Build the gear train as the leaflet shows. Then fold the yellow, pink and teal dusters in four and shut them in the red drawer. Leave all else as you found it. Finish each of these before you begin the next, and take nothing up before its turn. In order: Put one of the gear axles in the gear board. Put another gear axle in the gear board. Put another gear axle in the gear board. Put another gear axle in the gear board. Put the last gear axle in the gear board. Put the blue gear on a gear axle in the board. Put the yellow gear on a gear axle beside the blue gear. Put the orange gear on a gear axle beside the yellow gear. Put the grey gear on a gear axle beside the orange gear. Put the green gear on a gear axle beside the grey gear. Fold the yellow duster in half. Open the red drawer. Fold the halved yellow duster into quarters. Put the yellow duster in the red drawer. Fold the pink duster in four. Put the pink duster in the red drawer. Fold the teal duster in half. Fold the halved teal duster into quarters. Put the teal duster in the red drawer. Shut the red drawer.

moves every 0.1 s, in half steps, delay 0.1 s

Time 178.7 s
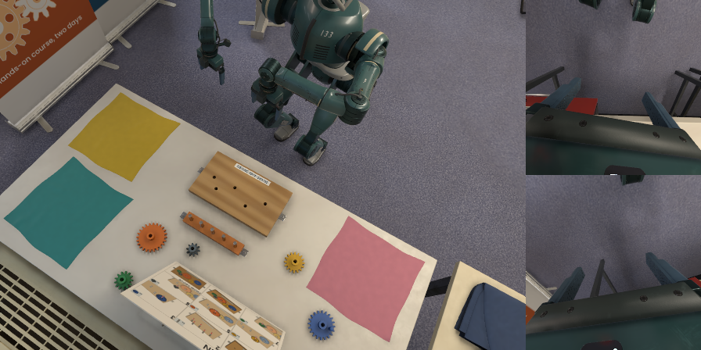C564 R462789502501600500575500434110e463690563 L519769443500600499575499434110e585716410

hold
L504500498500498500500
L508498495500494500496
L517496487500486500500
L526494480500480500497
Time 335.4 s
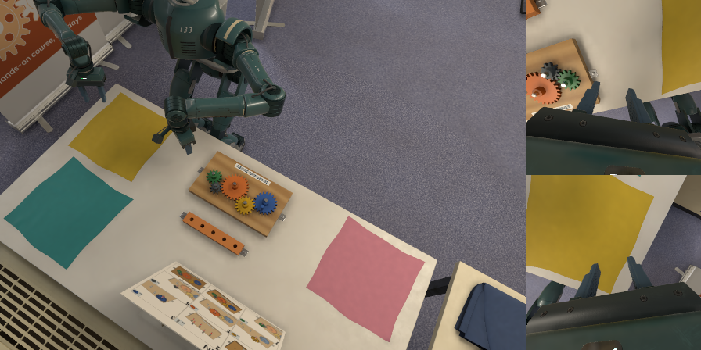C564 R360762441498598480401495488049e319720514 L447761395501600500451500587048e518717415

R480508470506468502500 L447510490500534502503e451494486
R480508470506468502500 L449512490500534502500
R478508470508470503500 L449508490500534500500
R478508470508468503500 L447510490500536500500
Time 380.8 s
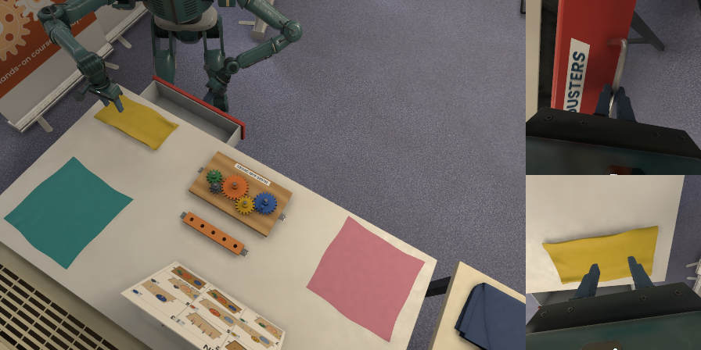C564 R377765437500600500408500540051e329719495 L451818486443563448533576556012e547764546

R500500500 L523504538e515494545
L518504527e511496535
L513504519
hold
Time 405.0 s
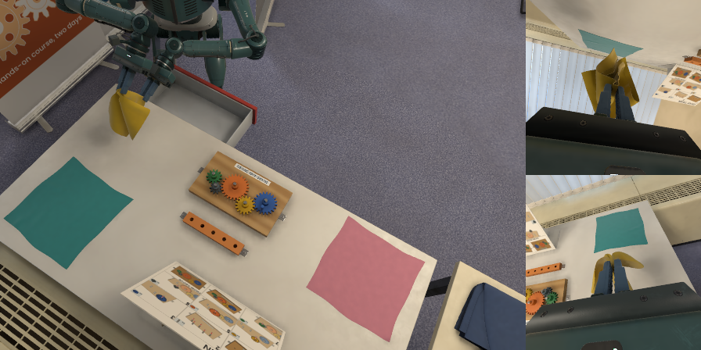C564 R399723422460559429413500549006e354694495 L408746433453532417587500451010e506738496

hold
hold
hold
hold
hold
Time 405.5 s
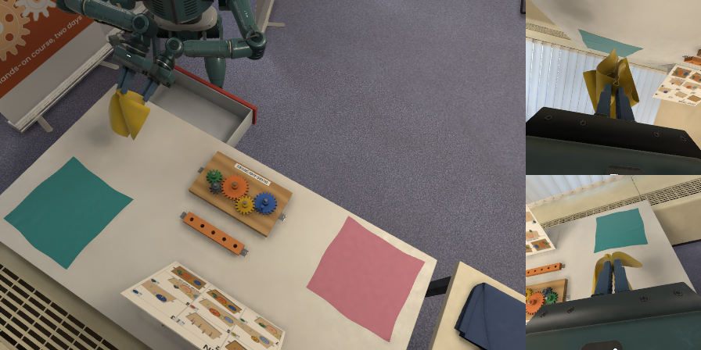C564 R399723422460559429413500549006e354694495 L408746433453532417587500451010e506738496

hold
hold
hold
hold
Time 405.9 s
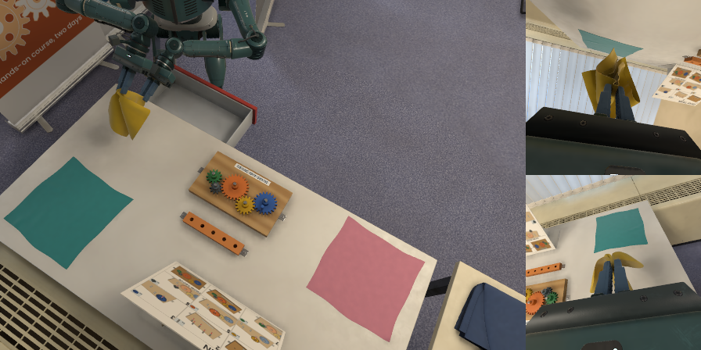C564 R399723422460559429413500549006e354694495 L408746433453532417587500451010e506738496

hold
L500498502
L502496504502498500500
L501494510504494498500
L499492514506494496500
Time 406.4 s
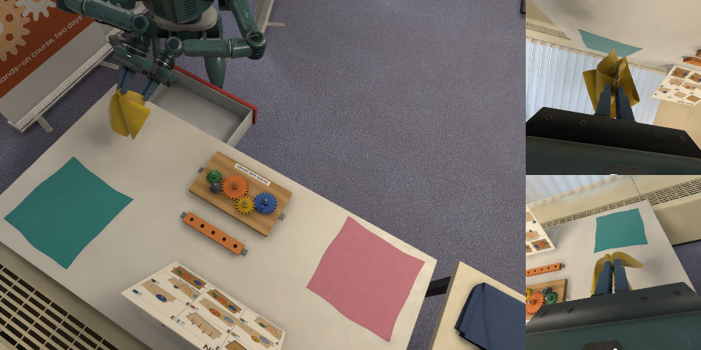C564 R399723422460559429413500549006e354694495 L409746433454533417588500452010e506737496

L499490516506492496500
L497490518506488496500
L492492519506486496500
L489492517506484496500
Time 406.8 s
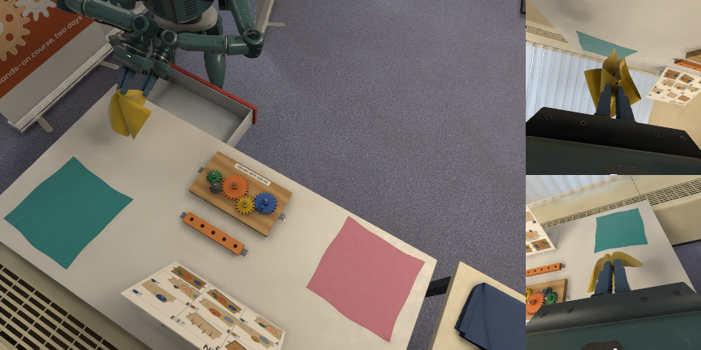C564 R399723422460559429413500549006e354694495 L408744437461537416591500458010e503735495

L487494513504482498500
L485496511502480500500
L483500507502480500500
L484504503500482500500
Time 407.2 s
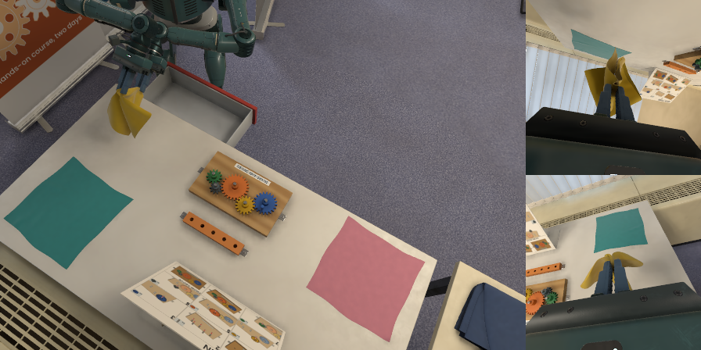C564 R399723422460559429413500549006e354694495 L405742439473540412596500470010e495732493

L482506501498482500500
L484506497496484500500
L486506495496486500500e464488497
L489508493494486502500e470484498
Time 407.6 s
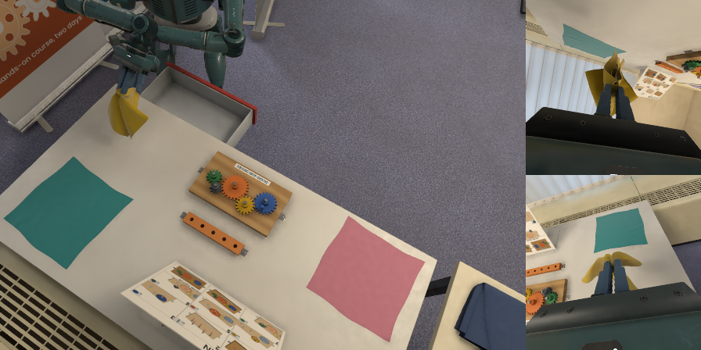C564 R399723422460559429413500549006e354694495 L402743439484538409598500483010e486731492

L489508491494490502500e474482500
L491510489494492502500e478486500
L497508490494494500500e484486501
L497504492494496500500e488486501
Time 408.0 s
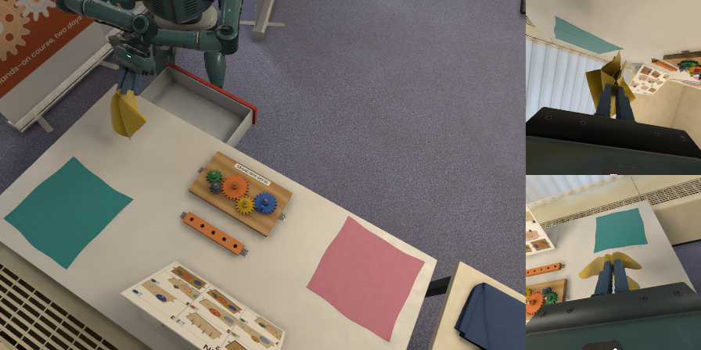C564 R399723422460559429413500549006e353694495 L400745437491534406599500490010e480728492

L498506494e492486501
L498504496498498502500e494486502
hold
L500500500500500500500
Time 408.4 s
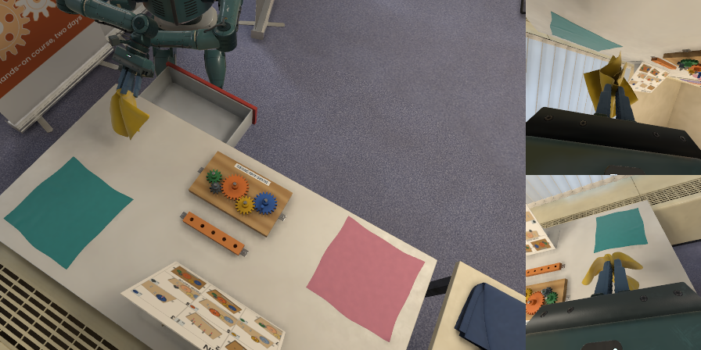C564 R399723422460559429413500549006e354695495 L399746436492531405600500492010e478725492

hold
R500500500
hold
hold
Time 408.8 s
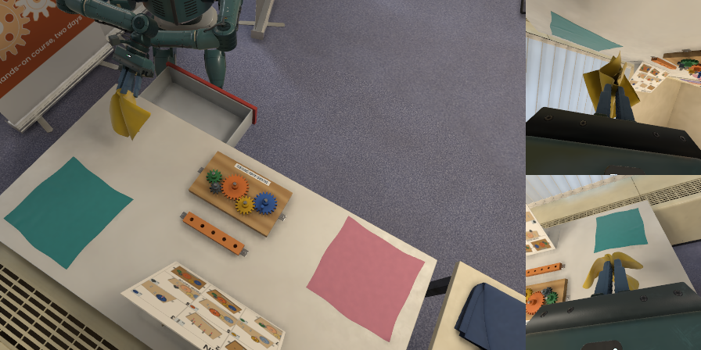C564 R399723422460559429413500549006e354695495 L399746436492531405600500492010e478725492

hold
hold
hold
hold
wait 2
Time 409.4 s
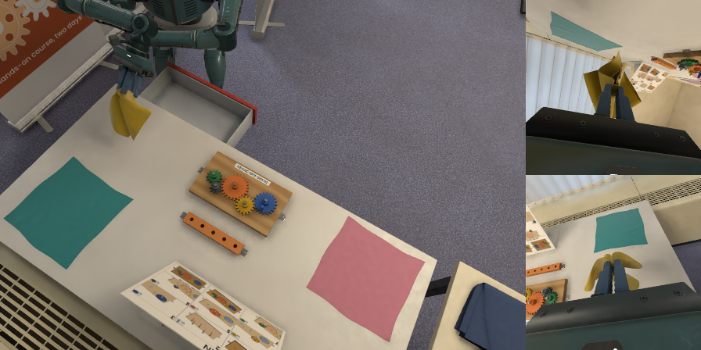C564 R399723422460559429413500549006e354695495 L399746436492531405600500492010e478725492

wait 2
L500502498
L498502494e496484502
L499504492e498482502
L499502490500500500510e498484502
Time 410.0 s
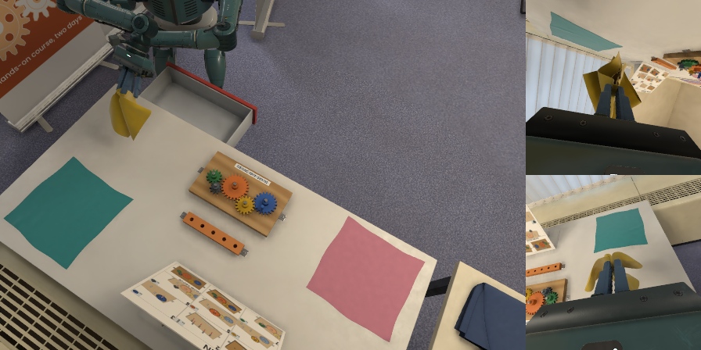C564 R399723422460559429413500549006e354695495 L399746435492531405600500492010e478724492

L499502492e498486502
L498502494500500500513e494480504
L500502496e494480504
L500500496e500488502
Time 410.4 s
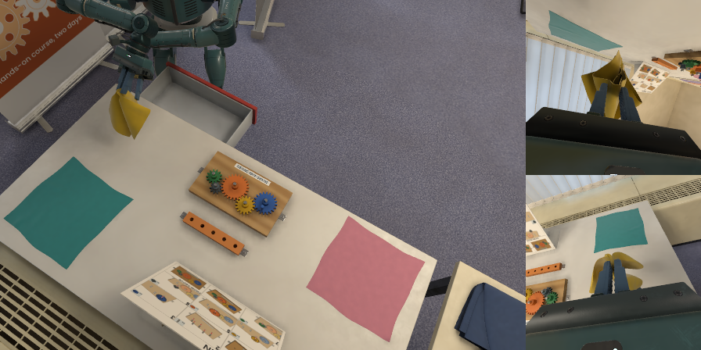C564 R399723422460559429413500549006e354695495 L399747433492531405600500492023e477720492

Le496490502
hold
L498498498500502500500
L498498494500504500503
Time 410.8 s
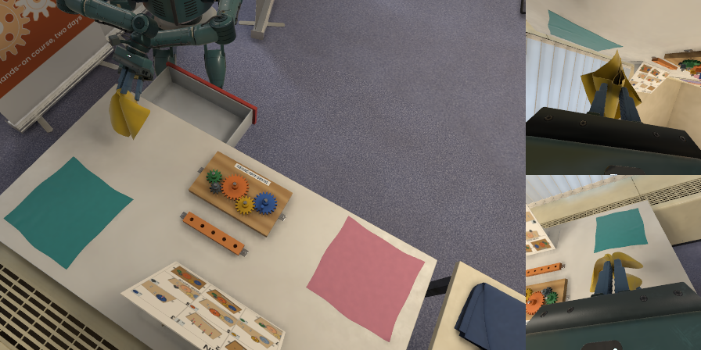C564 R399723422460559429413500549006e354695495 L399747433492531405600500492023e477718493

L499496492500508500500
L497496492500510500500
L497494492500510500497
L497494490500510500500
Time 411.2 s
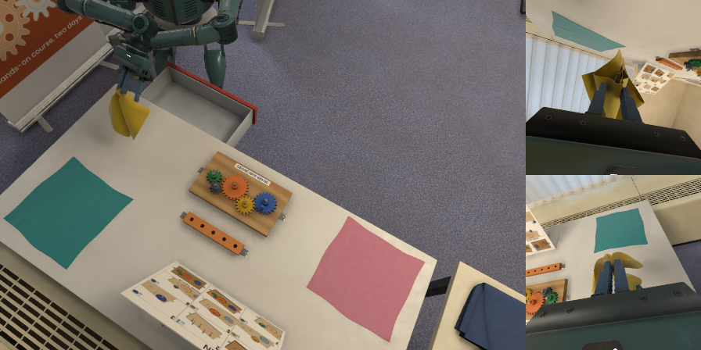C564 R399723422460559429413500549006e354695495 L399746432488531406599500487026e479717493

L497494488500510500500
L497496490500510500503
L496496494500508500500
L498496496500506500500
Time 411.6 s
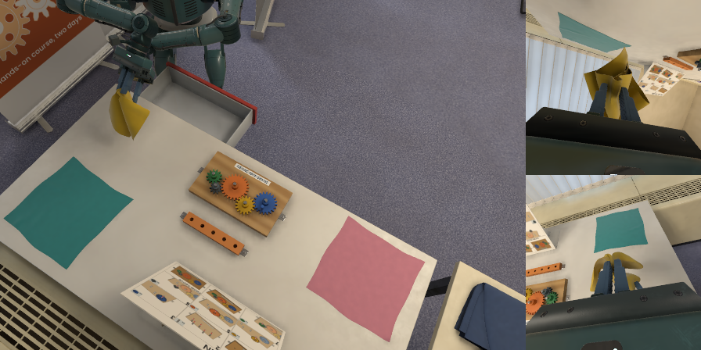C564 R399723422460559429413500549006e354695495 L398745429481531407598500480025e481717493

L498498496500504500500
hold
L500500500
hold
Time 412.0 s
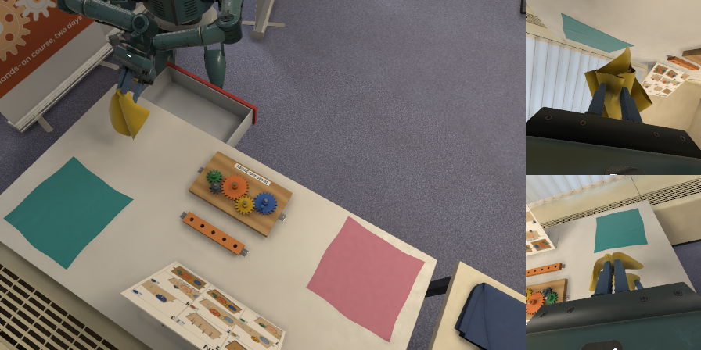C564 R399723422460559429413500549006e354695495 L398745428478532408597500477026e482717493

hold
hold
hold
L502498504
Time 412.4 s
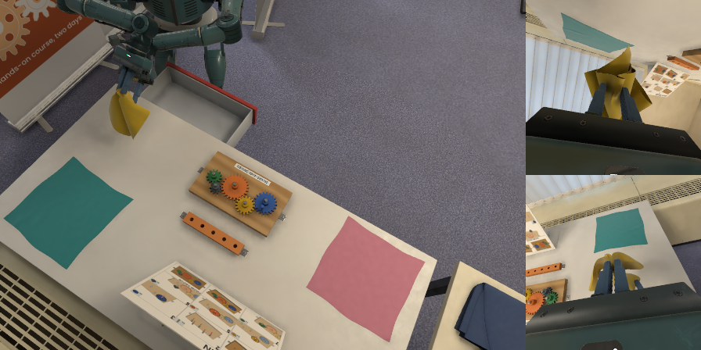C564 R399723422460559429413500549006e354695495 L398745429478532408597500477026e482717493

L505498510500500500503
L509494519
L512490523500500500504
L516488525502500504500
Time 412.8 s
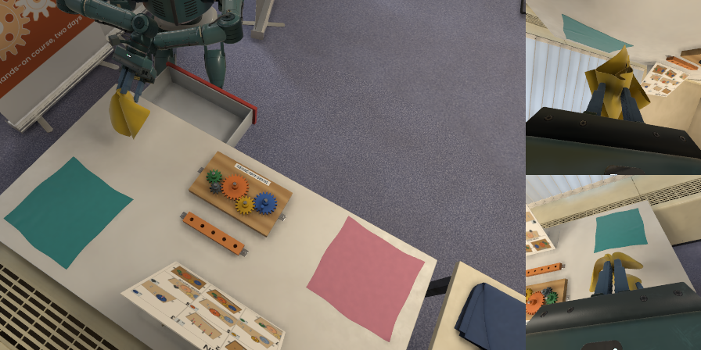C564 R399723422460559429413500549006e354695495 L399744431478532408597500477029e484716493

L520490524501500508500
L525494518505502514500
L527498508506502521500
L530500498508502529500
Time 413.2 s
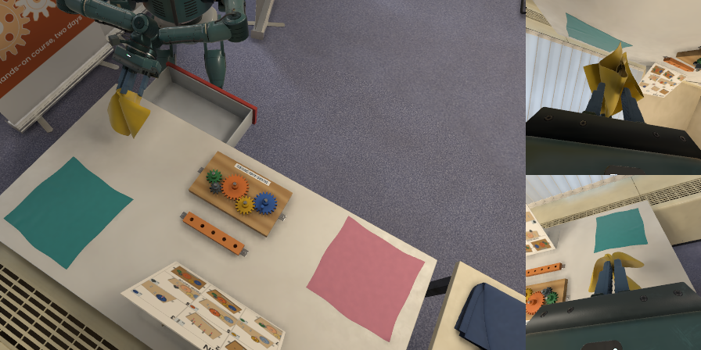C564 R399723422460559429413500549006e354695495 L403742436476532408597506476030e490716494

L531500492507504533500
L533502489509504535500
L533502489509504535500
L533502491509504533500
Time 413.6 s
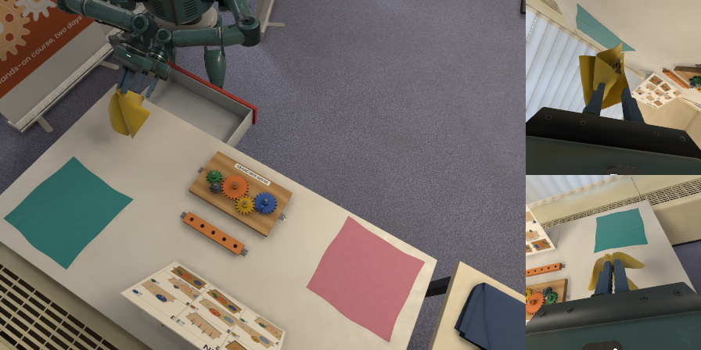C564 R399723422460559429413500549006e354695495 L409742434467530411593529475030e501722495

L533502489509504533503
L531502488509504535500
L529502490509504533500
L529498490511506533500
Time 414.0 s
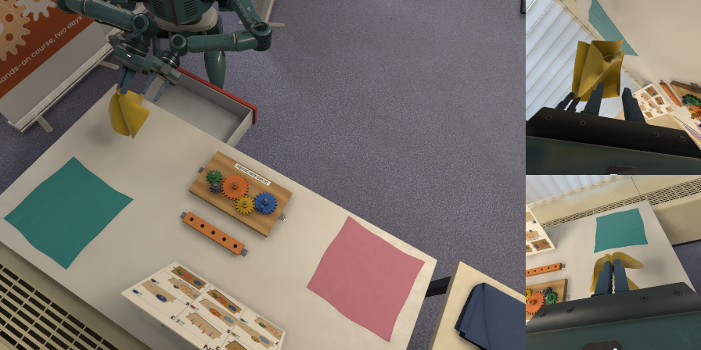C564 R399723422460559429413500549006e354695495 L416743432457527414582552476033e512729498

L525498492513506533500
L523498492518506531500
L519498491518506529500
L517498491518506529500
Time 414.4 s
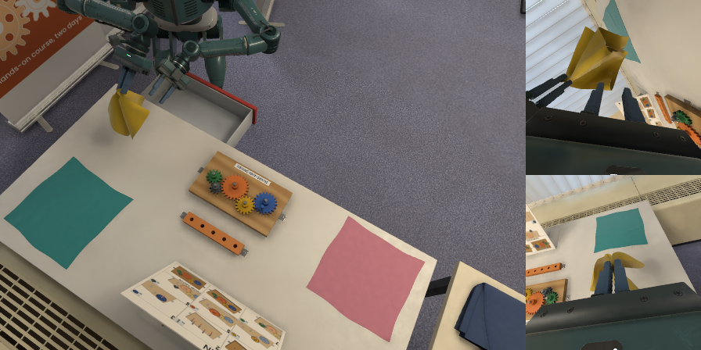C564 R399723422460559429413500549006e354695495 L421743431448524418566572479033e520735502

L517500493520506530503
L517498493520508528500
L517498493518508527500
L515496493518506529500
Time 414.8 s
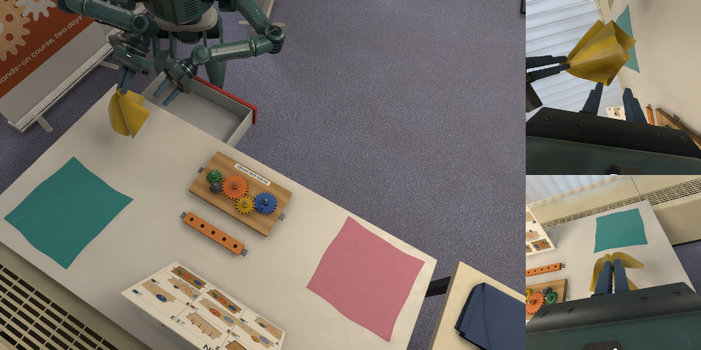C564 R399723422460559429413500549006e354695495 L425743429439523424548587488036e524738505

L517496493520506530500
L515496493522508528500
L513498493522508526500
L510498495522508524500
